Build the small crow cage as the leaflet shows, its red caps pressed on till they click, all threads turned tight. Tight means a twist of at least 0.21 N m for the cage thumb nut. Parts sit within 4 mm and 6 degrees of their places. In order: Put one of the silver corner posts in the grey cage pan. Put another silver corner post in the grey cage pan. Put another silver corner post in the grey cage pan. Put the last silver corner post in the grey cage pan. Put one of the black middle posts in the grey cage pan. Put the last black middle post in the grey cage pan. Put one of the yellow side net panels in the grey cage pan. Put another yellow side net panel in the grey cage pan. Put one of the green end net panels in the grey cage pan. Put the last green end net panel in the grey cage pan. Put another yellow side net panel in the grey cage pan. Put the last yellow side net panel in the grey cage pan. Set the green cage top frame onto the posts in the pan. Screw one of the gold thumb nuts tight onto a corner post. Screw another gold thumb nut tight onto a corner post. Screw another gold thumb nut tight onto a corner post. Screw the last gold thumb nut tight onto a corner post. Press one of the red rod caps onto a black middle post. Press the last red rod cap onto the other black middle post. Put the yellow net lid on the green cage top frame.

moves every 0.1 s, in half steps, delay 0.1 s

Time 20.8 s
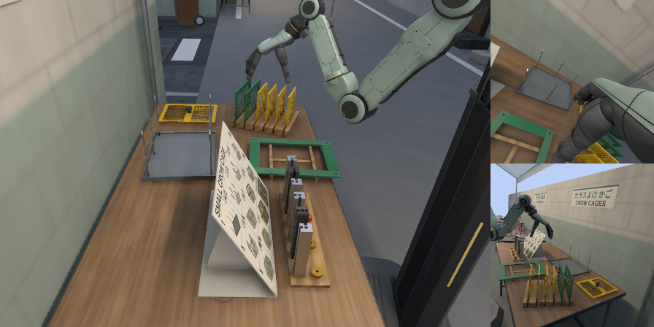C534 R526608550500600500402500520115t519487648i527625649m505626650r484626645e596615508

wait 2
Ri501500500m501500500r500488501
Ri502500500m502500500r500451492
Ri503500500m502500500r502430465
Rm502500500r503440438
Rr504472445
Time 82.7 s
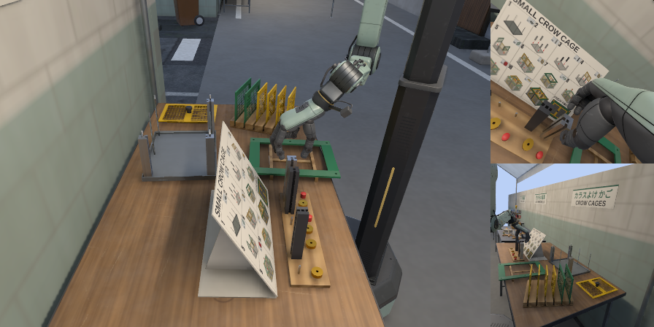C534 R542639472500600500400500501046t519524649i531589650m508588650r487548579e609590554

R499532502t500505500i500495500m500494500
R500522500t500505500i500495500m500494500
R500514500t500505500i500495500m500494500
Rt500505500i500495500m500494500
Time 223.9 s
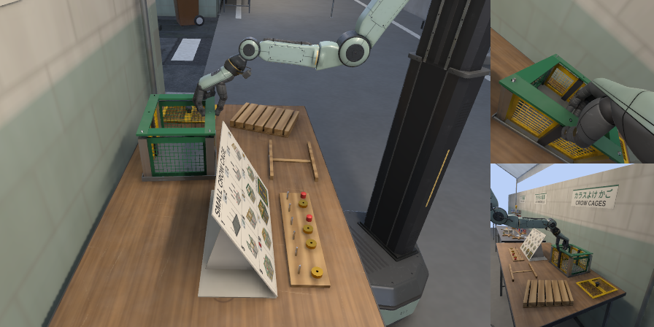C534 R474638543493600499401493492030t520531648i531579650m508580650r487552567e594579543

R500512500
R500506500
R500502500
hold
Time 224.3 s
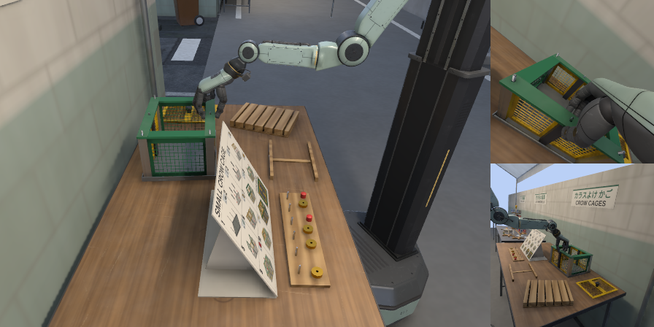C534 R474641543493600499401493492030t520531648i531579650m508579650r487552567e593579544

hold
R500500500500500500500t501516496i499490497m500491497
R500498500t500501500i500499500m500499500
Rt500499500i500501500m500501500
hold
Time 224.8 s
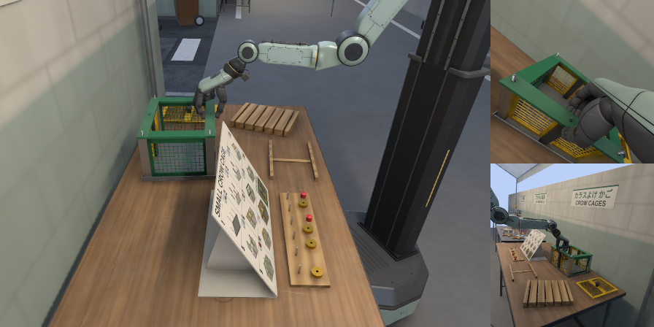C534 R474641543494600499401494492031t520530648i531580650m508580650r487552567e593579544

Rt500500499i500501500m500501500
Ri500501500m500501500
Rt500496500i500505500m500505500r500500501
R500498500t500493500i500508499m500508499r500498505
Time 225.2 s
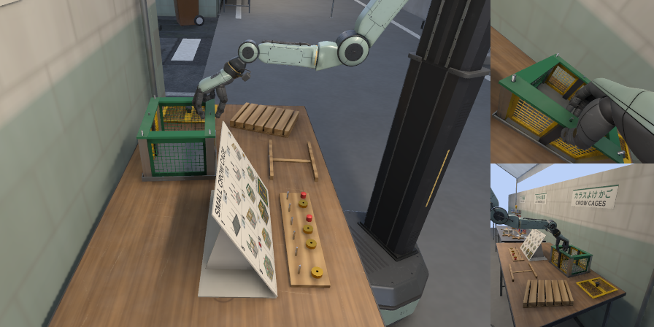C534 R474641543493600499401493492035t520528648i531582651m508582650r487552567e593579544

R500488500i500506499m500506499r500498506
R504478497t500498501r500499506
R513466486r500499507
R527462471r500499506
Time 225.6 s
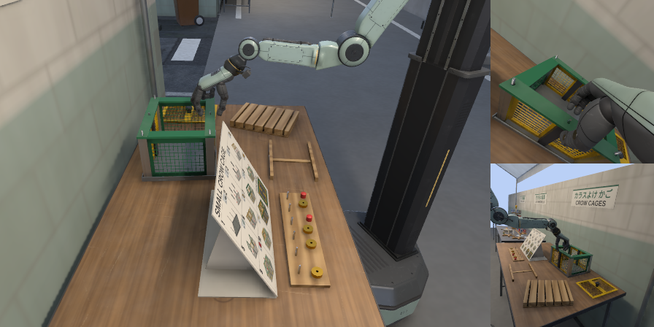C534 R474637542493600499401493492048t519522649i531589650m508589650r487550574e593579544

R548474448t500501500r500498505
R565492425r500499502
R579506411501500498500
R584512405500500496500
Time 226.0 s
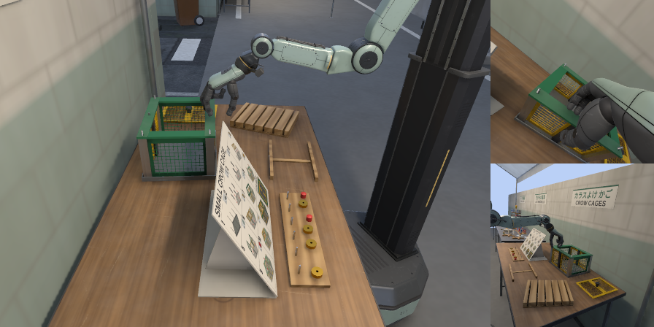C534 R486633529493600499401493492047t519523649i531589650m508589649r487548580e604584540

R587516402
R589518403
R588518405499500497500
R586516404500500496500
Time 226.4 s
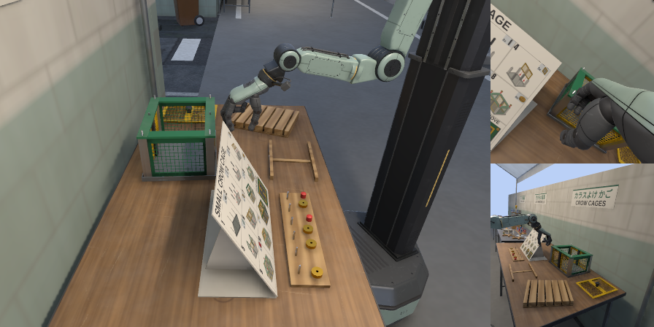C534 R506636508494600499400494492047t519523649i531589650m508589649r487548580e620588535

R584518401
R580520399
R577518397499498497500
R574518394500498496500
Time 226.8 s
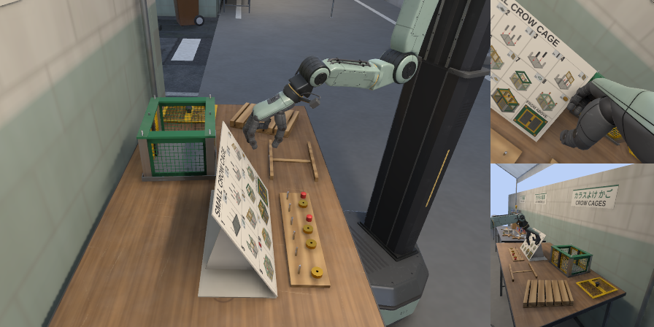C534 R524640486495600500400495492047t519523649i531589650m508589649r487548580e631590535

R570520392
R567520390
R564518386498500495500
R559516387499500493500
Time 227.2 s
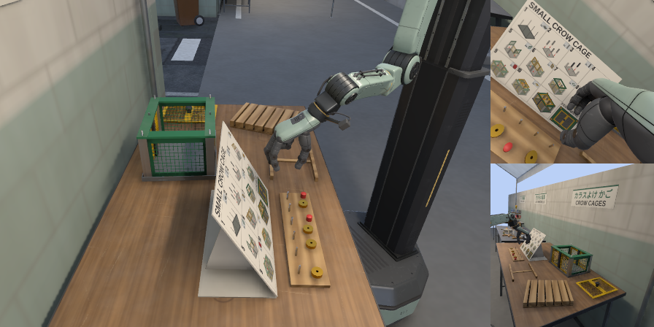C534 R540644462497600500400497492047t519523649i531589650m508589649r487548580e632590531

R556516394
R550514406499498497500
R536510431
R521504457
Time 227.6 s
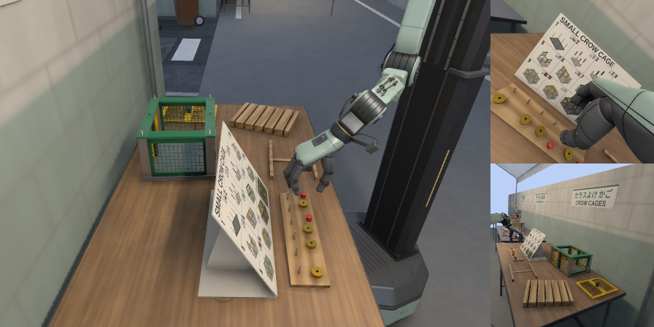C534 R551647440499600501400499492047t519523649i531589650m508589649r487548579e628588521

R510502480
hold
hold
hold
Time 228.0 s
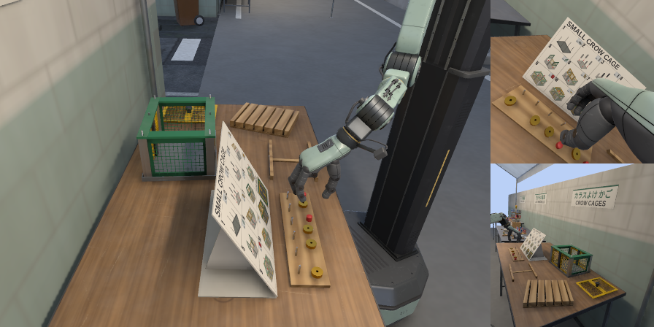C534 R553648436499600500400500491047t519523649i531589650m508589649r487548580e627587517

hold
R500508500e500508500
R500524500e500524500
R500538500e500538500
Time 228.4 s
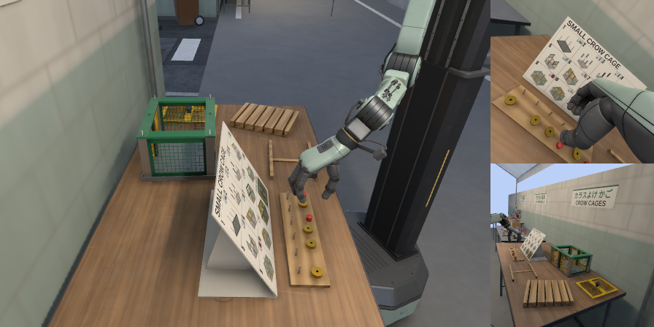C534 R553650436500600500400500491047t519523649i531589650m508589649r487548580e627588517

R500548500e500542500
R500550500e500540500
R500544500e500540500
R500540500e500540500
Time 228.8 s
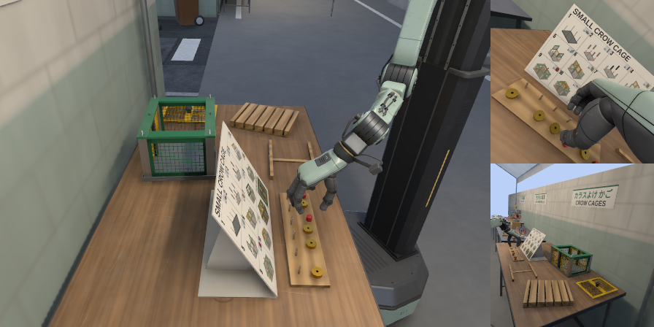C534 R553660436500600500400500491047t519523649i531589650m508589649r487548580e627596517

R500538500e500540500
R500538500e500540500
R500534500e500540500
R500522500e500538500
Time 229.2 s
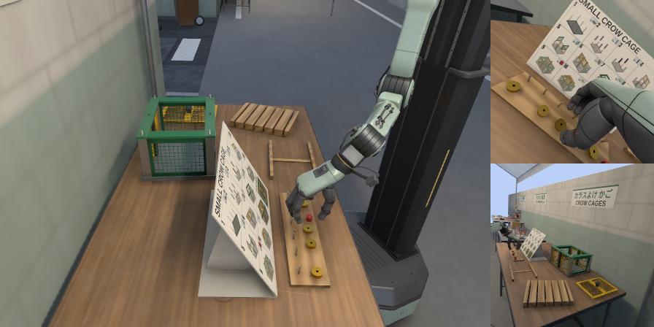C534 R553669436500600500400500491047t519523649i531589650m508589649r487548580e627605517

hold
hold
hold
hold
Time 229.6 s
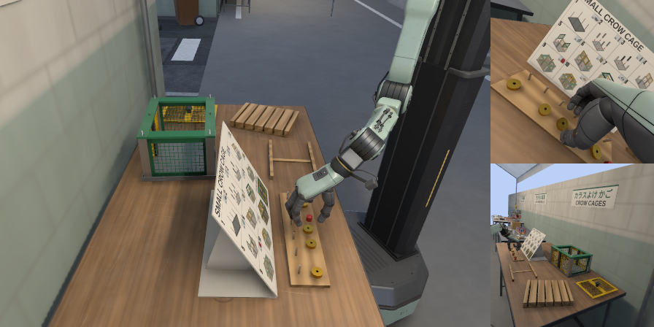C534 R553670436500600500400500491047t519523649i531589650m508589649r487548580e627610517

hold
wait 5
R500508500t500503500i500499500m500499500
R500516500t500501499
R501526498t500509499i499497500m500497500r500500499
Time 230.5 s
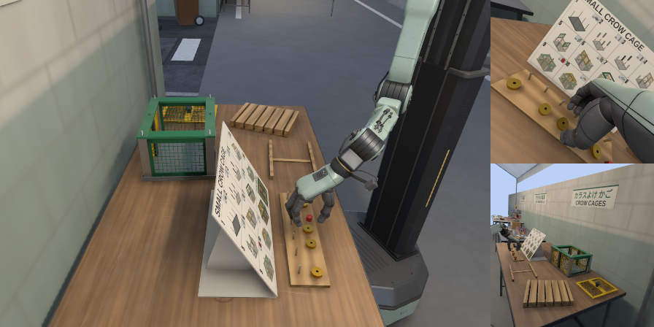C534 R553671436500600500400500491046t520524649i531589650m508589649r487548580e627610517

R501532498t500501500i499500500m500499500r500500501
R500526500t500501500i500497500m500497500
R498518499t501509498i500494499m500494499r500500499
Rt500500501i501500500m500499500r500500499
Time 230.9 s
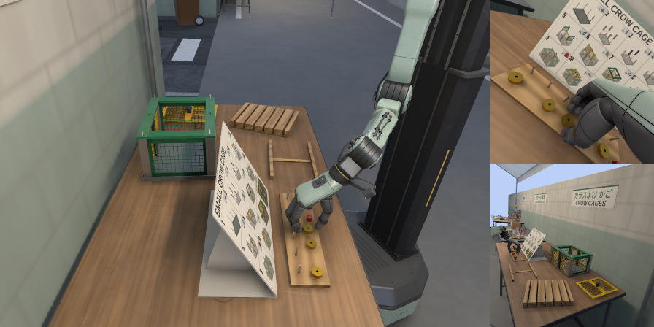C534 R553677436500600500400500491040t520528648i530587650m508587649r487548580e627610517

R500502500t500501500i500500501m500499500
Rt499495501m500502501r500500501
Rt500496500
Rt500500501i500498499m500499500
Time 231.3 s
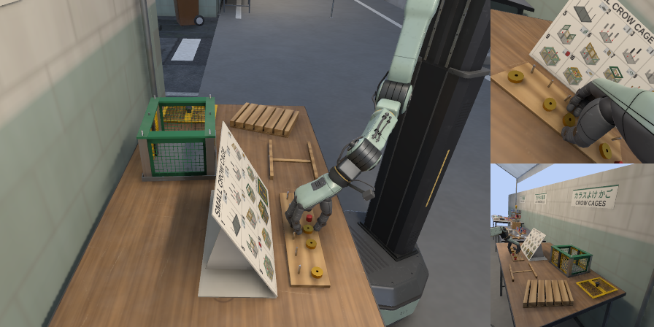C534 R553678436500600500400500491036t520530648i531585650m508584649r487548579e626610516

Rt500504500i500494499m500495500
Rt500505500i500494500
Rt500506499m500495500
Rt500505500i500496500m500495500
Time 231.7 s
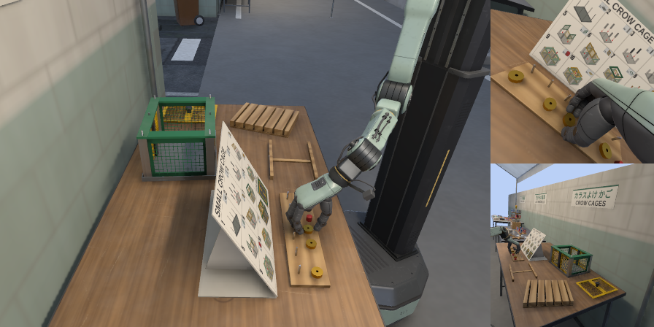C534 R553678436500600500400500491031t520531649i531580650m508581650r487548580e627610516

Rt500504500i500494500m500495500
Rt500503500m500495500
Rt500499500i499500500m500495500
Rm500495500
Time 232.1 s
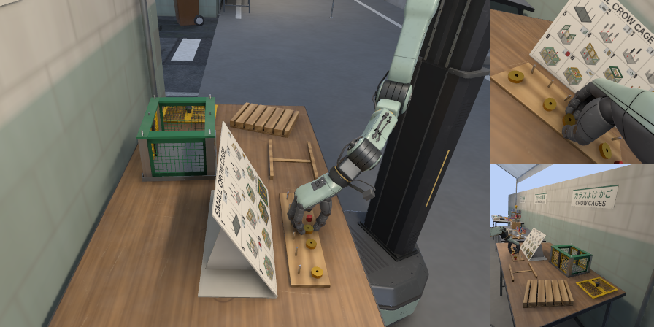C534 R553678436500600500400500491023t519534649i531576651m508575650r487548580e626610516

Rt500506499i499495499m500499499
Rt501514497i500491498m500497498r500500497
Rt502521494i499489497m500494496r500500496
R500500500t502521494i499489497m500493497
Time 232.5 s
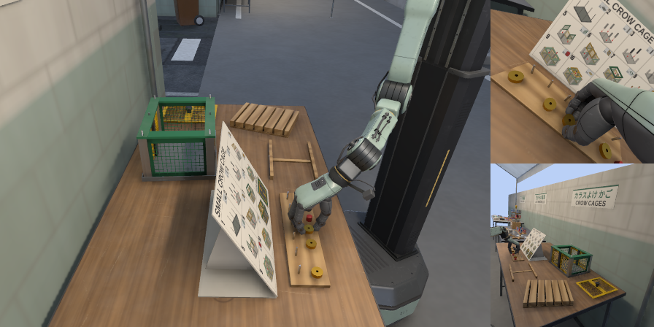C534 R553678436500600500400500491022t519534649i531575650m508573650r487548579e626610516

R500488500i498488497m500492497r500500496
R499474502
R500452509500498500500m499492497r500500497
R500434522500496500500t503520494i498488496r500501497
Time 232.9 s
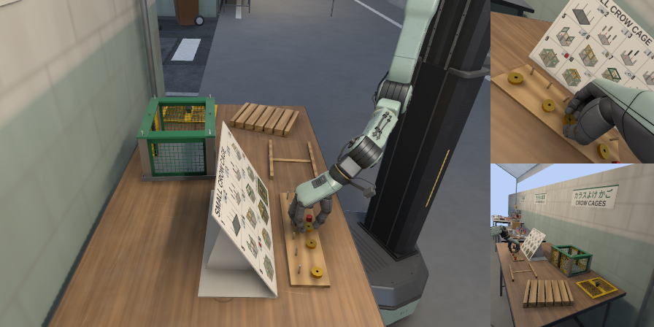C534 R553675436500600500400500491019t519535648i531575651m508573649r487548574e627610517

R500426547500490500500
R498426568501482498500r500501497
R498426590501478498500
R498426601500476500500t504519494m500493497r500501497
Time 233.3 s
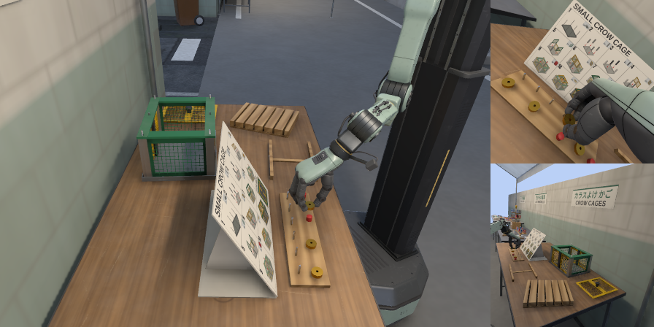C534 R553660445500600500401500483019t519536648i532575651m508572649r487549571e631612526

R496426605500472500500
R491422600502470501500
R486418593503470499500i497488496r500502499
R481418586503470499500
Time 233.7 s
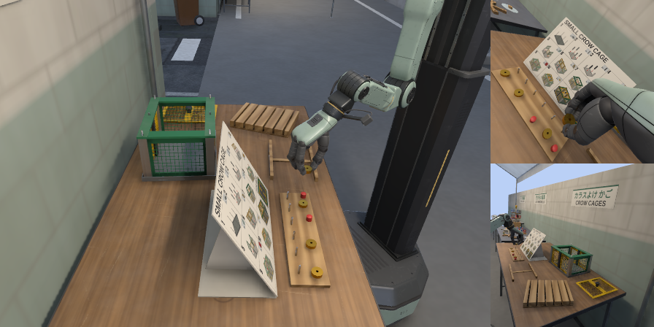C534 R552643467499600499407499463019t520536648i532575651m508572649r487550568e639613538

R471418579503468499500
R460420569501468498500
R440432560501468498500
R421450553502466501500
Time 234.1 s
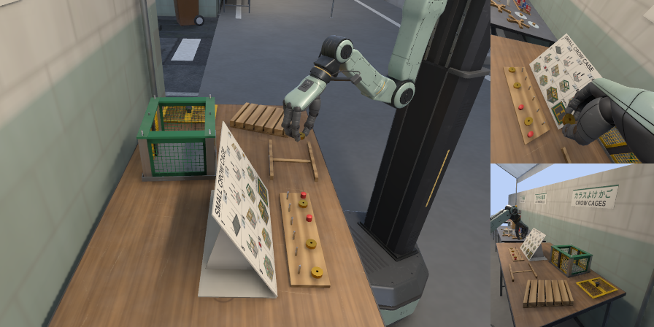C534 R547625485500600499418500442019t520536648i531575651m508572649r487552567e635613537

R400476545502464501500
R387500536501466498500
R385512531501470498500
R388514526502472501500
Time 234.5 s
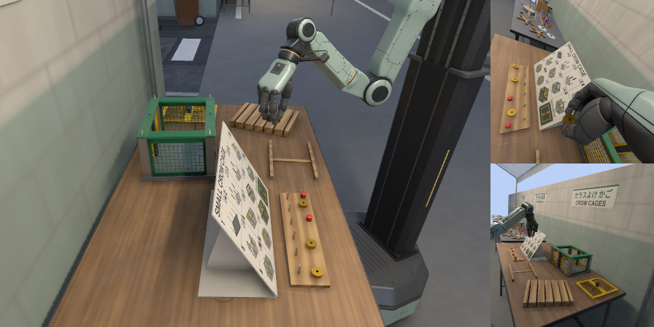C534 R526619495500600500437500423019t520536648i531575651m508572649r487552567e612609534

R394514522501476503500
R401512521499480502500
R408512520499482502500
R413512518499484502500
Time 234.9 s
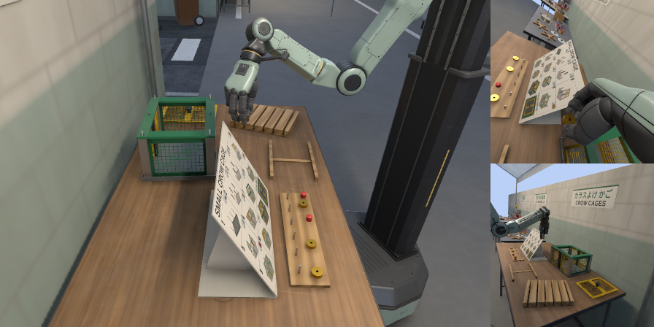C534 R502622500501600500453501412019t520536648i531575651m508572649r487552567e590600536

R420514514501486503500
R424514514501488503500
R437516512501488503500
R449520509499490502500
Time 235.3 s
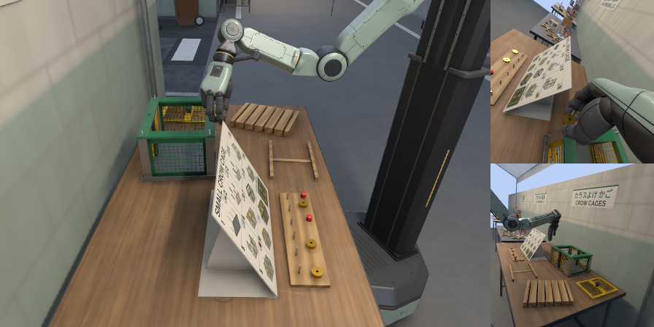C534 R484625504501600500464500407019t520536648i531575651m508572649r487552567e573588537

R469518505
R488514503
R498508499
R501502498502500501500
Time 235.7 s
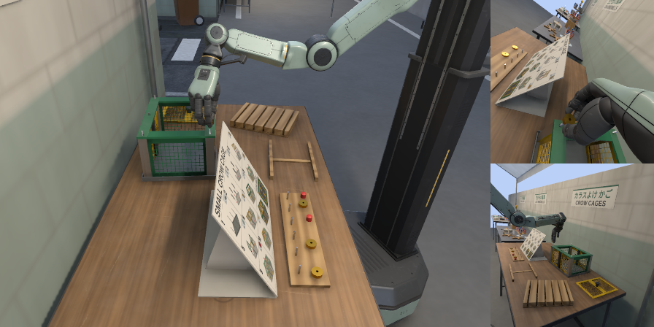C534 R477629506501600499469500405019t520536648i531575651m508572649r487552567e566582538

Rt502519495i498486496m500494498
hold
hold
hold
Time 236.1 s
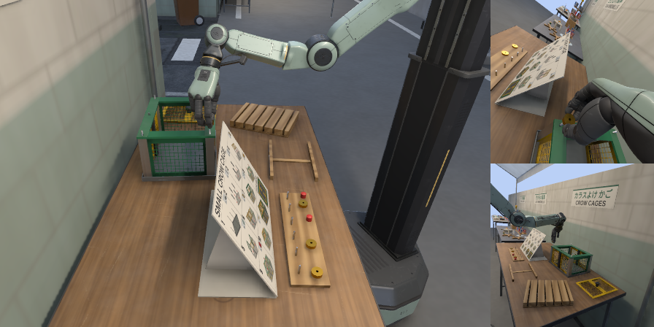C534 R477629505500600500469500405019t520536648i531575651m508572650r487552567e566582538

hold
R503502499
R501506498
R500510500
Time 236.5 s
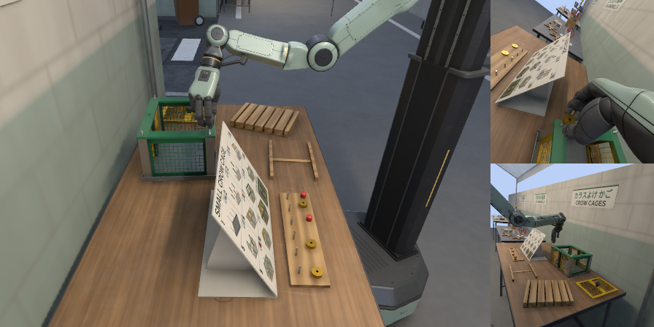C534 R477630505500600500469500405019t520536649i532575651m508572650r487552567e567582538

R500512500
R500512500
R500512500
R500510500
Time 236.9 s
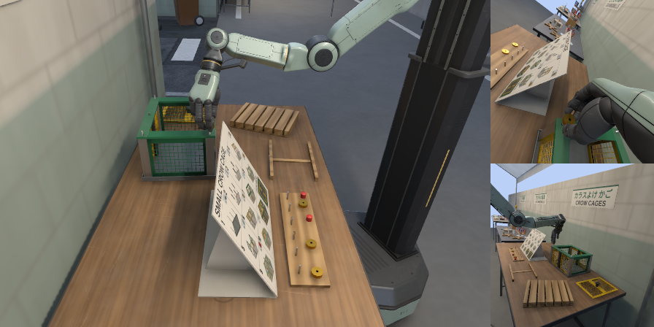C534 R477632505500600500469500405019t520536649i532575651m508573650r487552567e567582538

R500510500
R500508500
R500508500
hold
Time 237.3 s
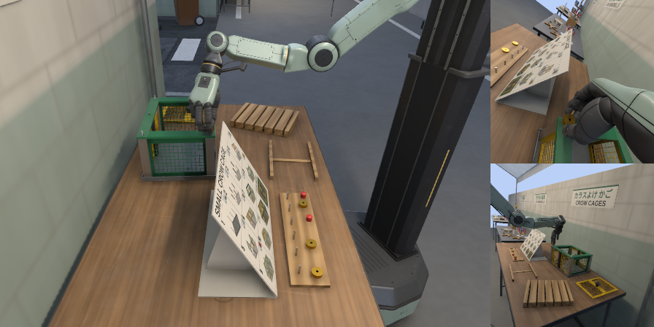C534 R477634505500600500469500405019t520536649i532575651m508573650r487552567e567582538

hold
Ri497486495
hold
hold
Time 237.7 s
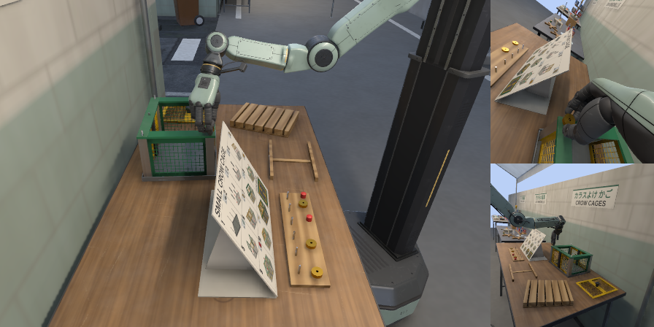C534 R477635505500600500469500405019t520535649i531575651m508572650r487552567e567582538

hold
hold
R500504500t502510498i499493498m500497499
R501510498t500501500i500499500m500499500
R501510498t500499500i500501500m500501500
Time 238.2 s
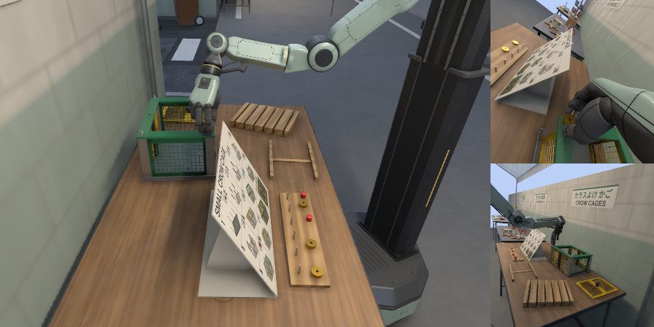C534 R477636505500600500469500405020t520535649i531575651m508572650r487552567e567582538

R500506500
R502506501t500500499i500501500m500502500
Ri500501500m500502500
Rt500496500i499505500m500506500r500500501
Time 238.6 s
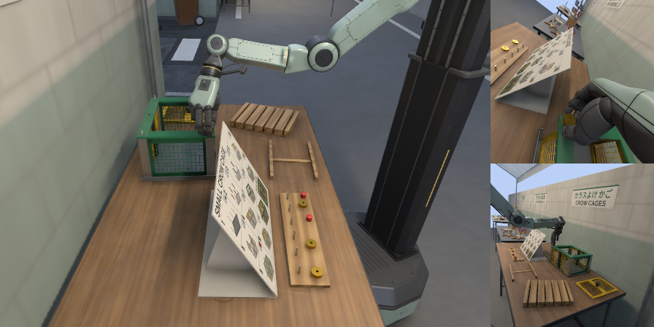C534 R477637505500600500469500405024t519533649i531576651m508574650r487552567e567582538

R501500498499500502500t500492500i499510499m500511500r500498505
R501498494492500503500t500493500i499507499r500499506
R501496489488500503500t500498500i500503499m500505500r500499506
R512498479492500503500t500502500m501500500r500499506
